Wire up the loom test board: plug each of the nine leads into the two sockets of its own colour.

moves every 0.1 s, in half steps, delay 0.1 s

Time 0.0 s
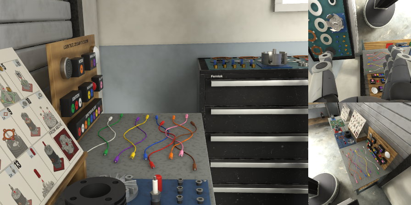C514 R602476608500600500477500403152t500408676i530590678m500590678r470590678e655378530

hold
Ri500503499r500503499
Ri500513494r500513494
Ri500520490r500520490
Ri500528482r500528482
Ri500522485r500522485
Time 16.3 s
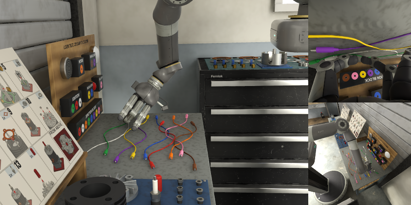C514 R469598570437574478510480403008t500483658i530624658m500515660r470624658e518477514

R516458498e502466488
R528456496e502468486
R520472498e502476496
Re500494500
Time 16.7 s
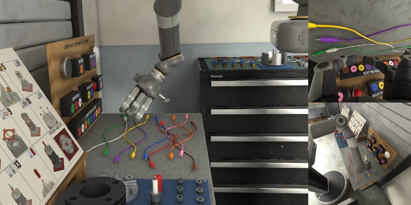C514 R473589570436574478510480403015t500480658i530624658m500518660r470624658e518471512

hold
R500500500
R502498500
R504494506
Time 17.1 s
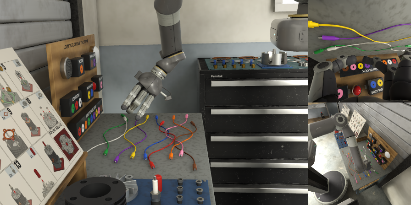C514 R473589570437574478510480403015t500480658i530624658m500518660r470624658e518471512

R506492512498504500500
R508492512490518498500
R508492510482532494500
R508492512476548492500
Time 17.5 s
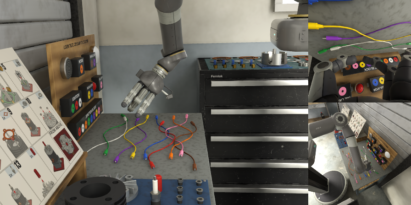C514 R474588572436574480501475403015t500480658i530624658m500518660r470624658e519467514

R508492514470560492500e506464502
R506492514464568494500e508460506
R506492514462572494500e510456510
R504494514462574496500e510458508
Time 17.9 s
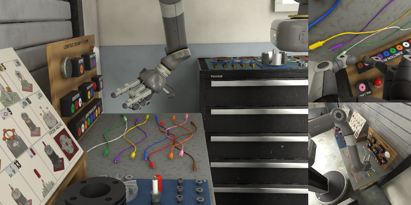C514 R476586575433574493457454423015t500480658i530624658m500518660r470624658e520458516

R502496514462574500500e512456512
R502496514464574502500e512460512
R500496512464574502500e512464506
R500498512466572504500e512466506
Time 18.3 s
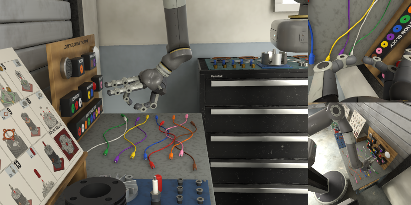C514 R476585579434575510426438475015t500480658i530624658m500518660r470624658e523449519

R498500512468574508500e510474502
R496500512472574510500e506482492
R494500510474574510500e504486484
R494500510474574512500e502492480
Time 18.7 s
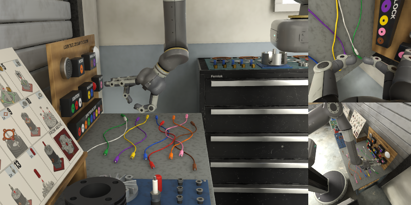C514 R476585582440575528433434533015t500480658i530624658m500518660r470624658e525445518

R492502510476574516500e500498474
R492502510478574518500e498506470
R492502510478574520500e496510464
R490504510478574524500
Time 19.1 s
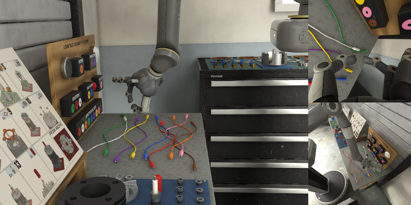C514 R474586584452576544473439575015t500480658i530624658m500518660r470624658e525445513

R488504512480574528500
R490506514482574530500
R488506512482574530500
R488506512482572532500
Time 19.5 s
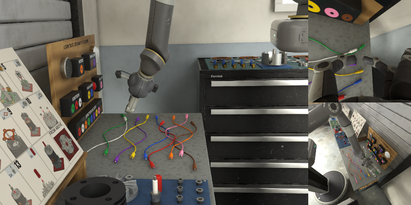C514 R473587588465575556533454582015t500480658i530624658m500518660r470624658e523452503

R488506512486570532500
R488506514490564530500
R484504508492554528500e511612406
R488504508494542522500e515598434
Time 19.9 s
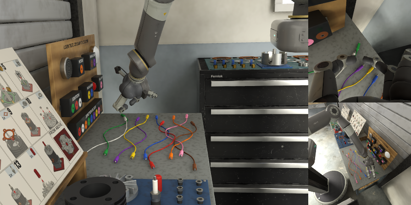C514 R470589590478575562579477557015t500480658i530624658m500518660r470624658e523472483

R492504512496532516500
R492504508500520510500
R494504508502508504500
R498504506500502502500
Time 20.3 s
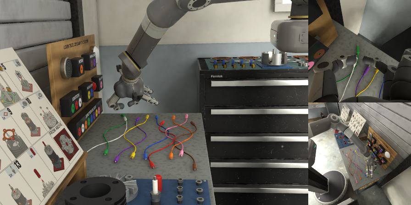C514 R468589592483575564591487539015t500480658i530624658m500518660r470624658e525486477

hold
hold
hold
R498502506500498500500
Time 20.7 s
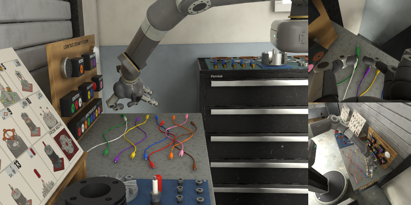C514 R468590592483575564592488539015t500480658i530624658m500518660r470624658e525485478

R496508514500496500500
R492514522500492500500
R490518526500490500500
R492520526500492500500
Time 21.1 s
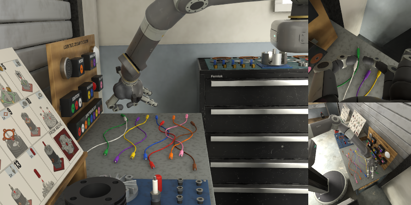C514 R467592596480575563590488542015t500480658i530624658m500518660r470624658e522483485

R492520522500494500500
R494520514500496500500
R496518508
R498516502
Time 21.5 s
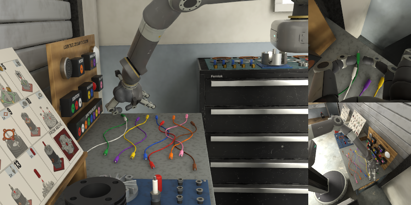C514 R465597600478575562588488546015t500480658i530624658m500518660r470624658e521485490

R500510502
hold
hold
hold
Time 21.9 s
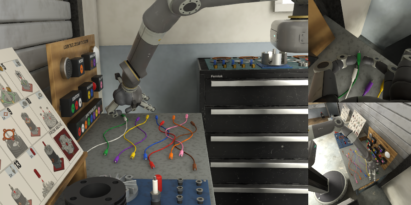C514 R465598600478575562588488546015t500480658i530624658m500518660r470624658e521486491

hold
R500502500
R500504500
R500504500
R500502500
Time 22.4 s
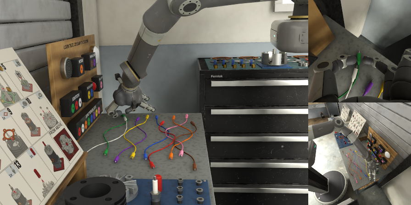C514 R465599600478575562588488546015t500480658i530624658m500518660r470624658e521486491

R500502500
R500504500
hold
R502502500
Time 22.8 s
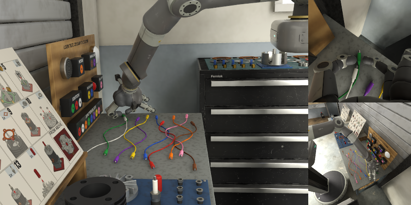C514 R465600600478575562588488546015t500480658i530624658m500518660r470624658e521487491

R502504500
hold
R498502500
R500502500
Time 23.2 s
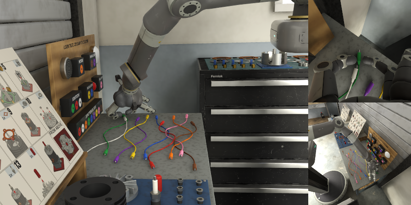C514 R465600600478575562588488546015t500480658i530624658m500518660r470624658e521487491

R500504500
R500504502
R500504500
R502504500
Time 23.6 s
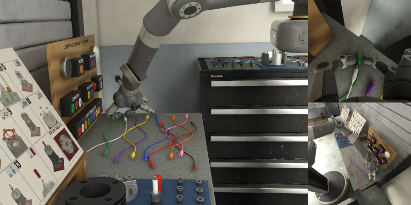C514 R465601600478575562588488546015t500480658i530624658m500518660r470624658e521488491

R502506500
hold
R500500500
Rt500499501
hold
R502500500
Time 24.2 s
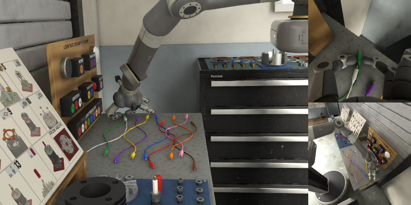C514 R465601600478575562588488546015t500480658i530624658m500518660r470624658e521488491

Rt500499501
hold
hold
R502498500
R502496500
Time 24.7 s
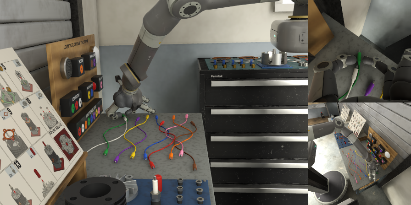C514 R465601600478575562588488546016t500479658i530624658m500518660r470624658e521487491

hold
Rt500505499m500495500
hold
Rt500505499
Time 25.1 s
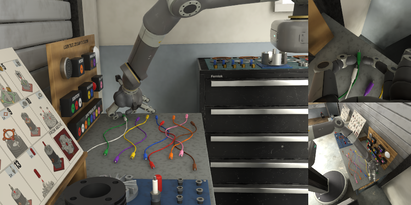C514 R465600600478575562588488546010t500482658i530624658m500515660r470624658e521487491

R500502500t500504500m500495500
Rt500503500m500495500
R500506500t500503500m500495500
R500508500t500500499m500499499
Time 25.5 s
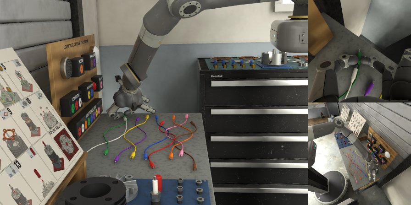C514 R465601600478575562588488546003t500485658i530624658m500511661r470624658e521488491

Rt500509494i500498501m500484490r500498501
Rt500517489i500495504m500472479r500495504
R500500500t500522485i500492507m500465471r500491507
R500496500i500493506r500491507
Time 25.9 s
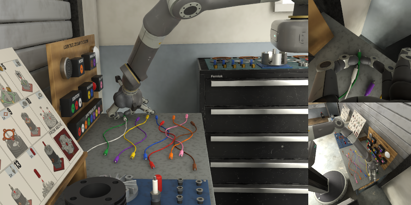C514 R465601600478575563588488546003t500485658i530616664m500511660r470619662e521488491

R500490500500498500500t500523483i500494504m500464470r500491507
R500486500t500524483i500495504m500465471r500494505
R500480500i500497502r500497502
R498474500
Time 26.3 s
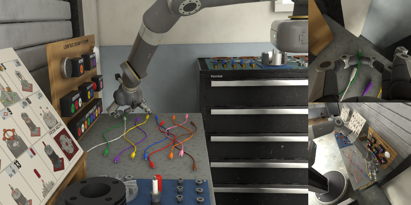C514 R465598600478575562588487547003t500485659i530608670m500511661r470609670e521484491

R500474500
R500480500i500498501m500464469r500497502
R500490500
Ri500497502r500496502
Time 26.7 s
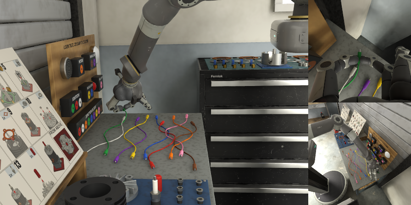C514 R465593600478575562588488546003t500485659i530607671m500511661r470607671e521480491

Ri500496502r500499501
Rr500499500
R500498500i500498501r500498501
R500490500i500497501r500499500
R504484494502500498500i500496502r500497501
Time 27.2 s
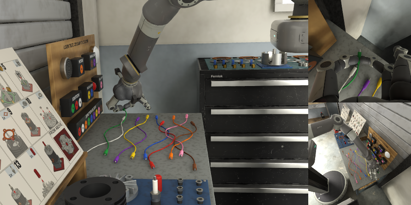C514 R465593600478575562588488546003t500485659i530603673m500511661r470604673e521480490

R514482480506496490500
R526486462510490482500i500496502r500495502
R537488448514486476500r500495503
R545494441514482478500r500494502
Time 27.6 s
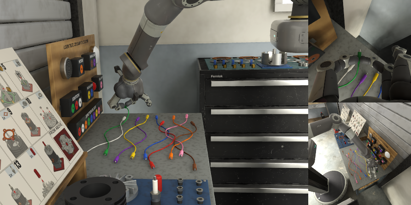C514 R469589594481573565583477550002t500485659i530598675m500511661r470600674e525483477

R543496443510480488500
R541498447504480496500
R539500445502478498500i500498500r500499500
R529498434500476500500
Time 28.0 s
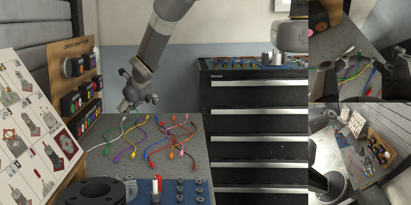C514 R478589582476571567572467561002t500485659i530597676m500511661r470594676e527467475

R515496422500472500500
R499496416500468502500
R491498410500466502500
R487498408500464500500
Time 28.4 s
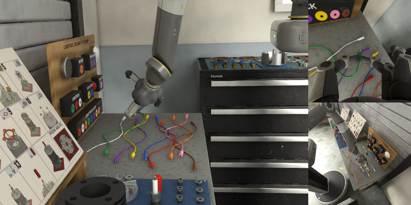C514 R480588564461570560557467575002t500485659i530595676m500511661r470594676e528452480

R483498412498466500500
R475496422498470502500e510484490
R465498438500474502500e506494490
R451498449500476500500e500496504
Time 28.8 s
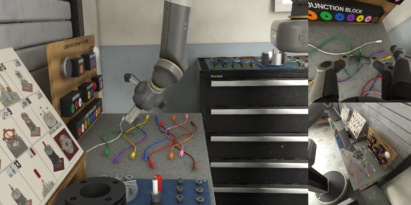C514 R475587545447570549537467587002t500485659i530595676m500511661r470594676e531448478

R439498461500478500500e496498514
R430498471500478500500e492504518
R432500481500482500500e490508518
R442500489500488500500e490510514
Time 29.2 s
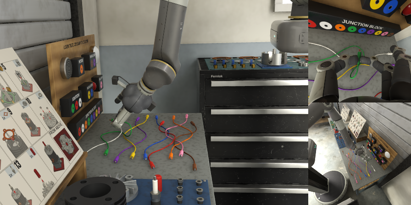C514 R461587537440569540522466592002t500485659i530595676m500511661r470594676e529449480

R456502495500494502500
R472502500
R484500502500498500500
hold
